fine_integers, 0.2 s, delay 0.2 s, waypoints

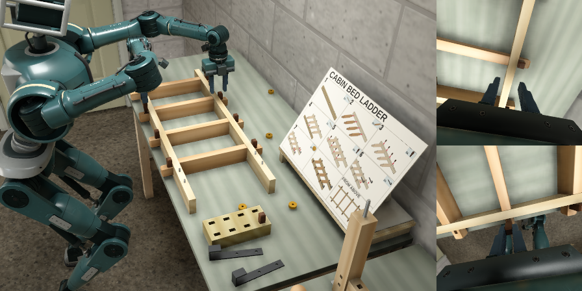R 311 101 108, 1 1 -100, 24 -97 -1, 14. L 584 131 114, 0 0 -100, 97 25 0, 39. Base. Camera 436 -1334 964, 8 79 -60, 99 -10 0
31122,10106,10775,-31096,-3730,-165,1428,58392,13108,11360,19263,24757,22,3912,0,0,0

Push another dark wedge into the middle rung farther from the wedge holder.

31117,10009,9343,-31197,-3758,-109,0,58459,13132,11262,19413,24703,-41,3912,-5,-6,1
